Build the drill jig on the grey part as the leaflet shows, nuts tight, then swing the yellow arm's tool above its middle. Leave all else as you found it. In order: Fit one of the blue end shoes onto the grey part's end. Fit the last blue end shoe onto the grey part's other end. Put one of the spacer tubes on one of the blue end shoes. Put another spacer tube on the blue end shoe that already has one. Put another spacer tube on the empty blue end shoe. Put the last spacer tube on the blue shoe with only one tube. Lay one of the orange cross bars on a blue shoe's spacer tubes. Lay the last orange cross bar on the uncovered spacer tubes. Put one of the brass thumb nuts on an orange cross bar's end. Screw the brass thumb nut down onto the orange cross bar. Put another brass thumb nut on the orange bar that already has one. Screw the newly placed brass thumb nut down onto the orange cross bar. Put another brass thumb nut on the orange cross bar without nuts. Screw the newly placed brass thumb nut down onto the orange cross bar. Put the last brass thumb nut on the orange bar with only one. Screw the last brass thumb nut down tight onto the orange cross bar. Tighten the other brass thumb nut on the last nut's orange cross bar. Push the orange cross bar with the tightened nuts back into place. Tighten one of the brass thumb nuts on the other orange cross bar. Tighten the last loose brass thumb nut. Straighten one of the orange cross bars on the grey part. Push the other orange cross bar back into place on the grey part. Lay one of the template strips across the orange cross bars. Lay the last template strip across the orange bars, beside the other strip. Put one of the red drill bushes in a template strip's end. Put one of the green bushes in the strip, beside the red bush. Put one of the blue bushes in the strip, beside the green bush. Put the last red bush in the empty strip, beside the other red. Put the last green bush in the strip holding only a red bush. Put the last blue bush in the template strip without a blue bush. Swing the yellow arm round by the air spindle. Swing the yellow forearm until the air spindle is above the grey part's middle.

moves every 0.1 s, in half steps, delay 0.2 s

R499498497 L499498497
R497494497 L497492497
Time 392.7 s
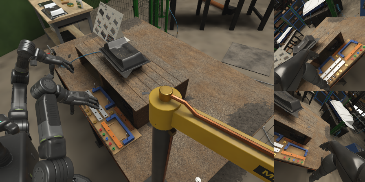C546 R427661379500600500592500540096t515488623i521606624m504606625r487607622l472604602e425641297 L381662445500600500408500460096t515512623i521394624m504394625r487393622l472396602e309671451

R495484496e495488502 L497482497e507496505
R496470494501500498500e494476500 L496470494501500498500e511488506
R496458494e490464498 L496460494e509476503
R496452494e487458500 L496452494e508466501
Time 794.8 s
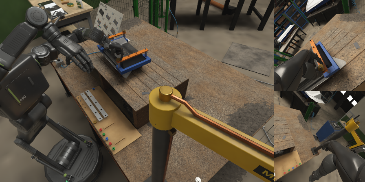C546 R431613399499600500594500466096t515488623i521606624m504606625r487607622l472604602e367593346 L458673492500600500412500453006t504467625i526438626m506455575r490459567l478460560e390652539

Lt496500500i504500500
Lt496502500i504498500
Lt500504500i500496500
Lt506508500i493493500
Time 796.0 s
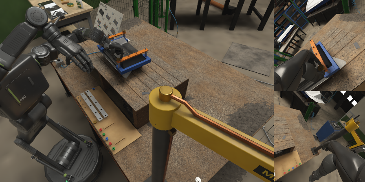C546 R431613399499600500594500466096t515488623i521606624m504606625r487607622l472604602e367593346 L458673493500600500412500453011t516471625i515435626m506455575r490459567l478460560e390651539

Lt496493499i503507499
Lt494492499i505507499
Lt493491498i506508498
Lt494490498i506509498
Lt495489499i504510498
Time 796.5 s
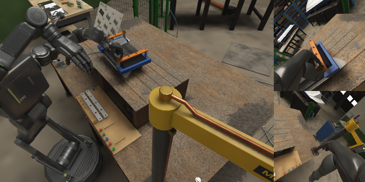C546 R431613399499600500594500466096t515488623i521606624m504606625r487607622l472604602e367593346 L458673492500600500412500453010t511471625i519435626m506455575r490459567l478460560e390651539

Lt497489499i503510498
hold
Lt496499500i503501500
Lt495502500i504498500
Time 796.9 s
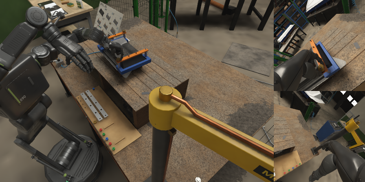C546 R431613399499600500594500466096t515488623i521606624m504606625r487607622l472604602e367593346 L458673493500600500412500453003t502466625i528440626m506455575r490459567l478460560e390651539

Lt497503500i502496500
Lt504506500i497493500
Lt512508500i489492500
Lt516508500i485494500
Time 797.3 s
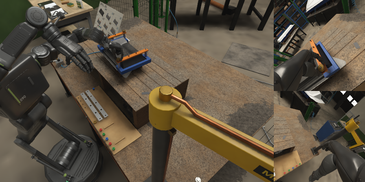C546 R431613399499600500594500466096t515488623i521606624m504606625r487607622l472604602e367593346 L458673493500600500412500453006t498467625i531438626m506455575r490459567l478460560e390651539

Lt512504499i488498500
Lt507498499i495503500
Lt502493499i499507499
Lt501491499i501509499
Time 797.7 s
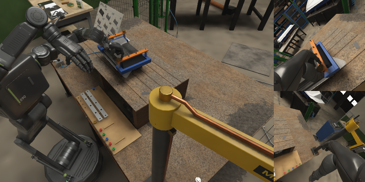C546 R431613399499600500594500466096t515488623i521606624m504606625r487607622l472604602e367593346 L458673493500600500412500453017t515474625i515431626m506455575r490459567l478460560e390651539

Lt499493499i501507499
Lt498493499
Lt496493499i502507499
Lt495492499i504507498
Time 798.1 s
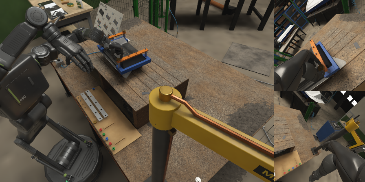C546 R431613399499600500594500466096t515488623i521606624m504606625r487607622l472604602e367593346 L458673493500600500412500453011t515471625i515435626m506455575r490459567l478460560e390651539

Lt494491499i506508498
Lt494490499i506509498
Lt495489498i505509498
Lt496489498i503510498
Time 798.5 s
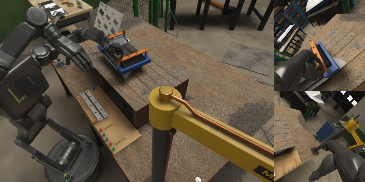C546 R431613399499600500594500466096t515488623i521606624m504606625r487607622l472604602e367593346 L458673493500600500412500453009t508469625i522436626m506455575r490459567l478460560e390651539

Lt498490499
Lt497498500i503502500
Lt495501500i504499500
Lt496502500i504498500
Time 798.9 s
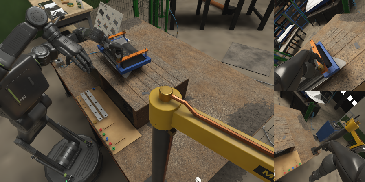C546 R431613399499600500594500466096t515488623i521606624m504606625r487607622l472604602e367593346 L458673493500600500412500453003t501465625i528440626m506455575r490459567l478460560e390651539

Lt501505500i499495500
Lt509507500i492492500
Lt515508500i486493500
Lt515506500i487495500
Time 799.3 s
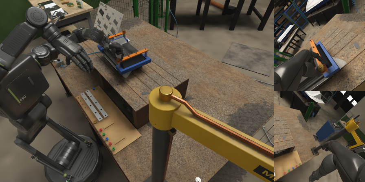C546 R431613399499600500594500466096t515488623i521606624m504606625r487607622l472604602e367593346 L458673493500600500412500453010t502470625i528434626m506455575r490459567l478460560e390651539

Lt509501500i492501500
Lt504495499i497506499
Lt501491499i500509499
Lt499492499i501508499
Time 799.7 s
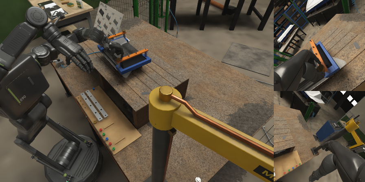C546 R431613399499600500594500466096t515488623i521606624m504606625r487607622l472604602e367593346 L458673493500600500412500453014t516473625i515433626m506455575r490459567l478460560e390651539

hold
Lt498493499
Li502506498
Lt497493498
Lt497493498i503507498
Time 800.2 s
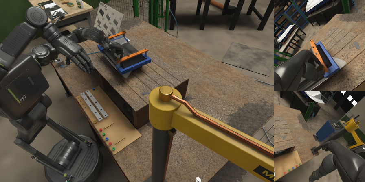C546 R431613399499600500594500466096t515488623i521606624m504606625r487607622l472604602e367593346 L458673492500600500412500453011t515471625i515435626m506455575r490459567l478460560e390651539

Lt497493498
Lt497493499i503507499
hold
Lt498499500i502500500
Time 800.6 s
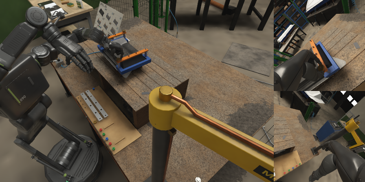C546 R431613399499600500594500466096t515488623i521606624m504606625r487607622l472604602e367593346 L458673493500600500412500453011t512471625i518435626m506455575r490459567l478460560e390651539

Lt497502500i501498500
Lt497504500i501496500
Lt499503500
Lt503503500i498497500
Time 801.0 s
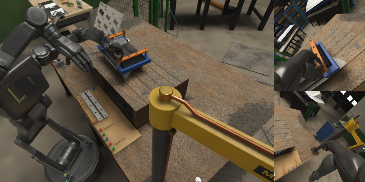C546 R431613399499600500594500466096t515488623i521606624m504606625r487607622l472604602e367593346 L458673493500600500412500453014t509473625i521433626m506455575r490459567l478460560e390651539

Lt506502500i495498500
Lt507501500i494499500
Lt505499499i496501500
Lt502495499i499505499
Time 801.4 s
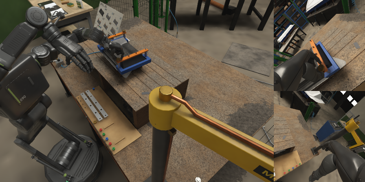C546 R431613399499600500594500466096t515488623i521606624m504606625r487607622l472604602e367593346 L458673493500600500412500453018t514476625i516430626m506455575r490459567l478460560e390651539

Lt501492499i501508499
Lt500491499i501509499
Lt499492499
Lt498493499
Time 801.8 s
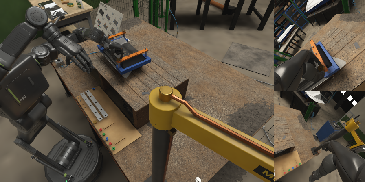C546 R431613399499600500594500466096t515488623i521606624m504606625r487607622l472604602e367593346 L458673493500600500412500453013t516472625i515434626m506455575r490459567l478460560e390651539

hold
Li501507498
Lt498493498
Li502507498
hold
Lt498492498
hold
Lt500501500i501499500
Lt500504500i501496500
hold
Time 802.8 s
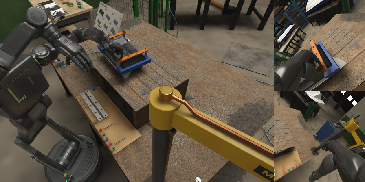C546 R431613399499600500594500466096t515488623i521606624m504606625r487607622l472604602e367593346 L458673493500600500412500453012t513471625i516434626m506455575r490459567l478460560e390651539

Lt501503500i499497500
Lt502501500i497499500
Lt503500500
Lt503499500i499501500
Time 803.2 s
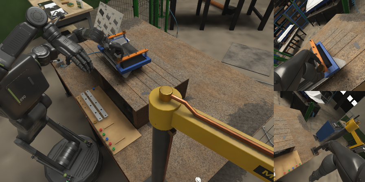C546 R431613399499600500594500466096t515488623i521606624m504606625r487607622l472604602e367593346 L458673493500600500412500453018t513475625i516430626m506455575r490459567l478460560e390651539

Lt502497500i500503500
Lt501493499i501507499
Lt500491499i501509499
Lt498492499i501508499
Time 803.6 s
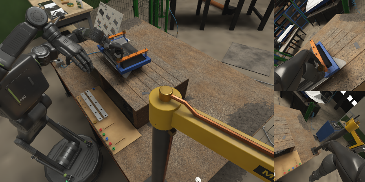C546 R431613399499600500594500466096t515488623i521606624m504606625r487607622l472604602e367593346 L458673493500600500412500453014t516473625i515433626m506455575r490459567l478460560e390651539

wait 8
Lt500493498
Lt500497499i500502499
Lt500502500i500497500
Lt499503500i500496500
Lt499503500
hold
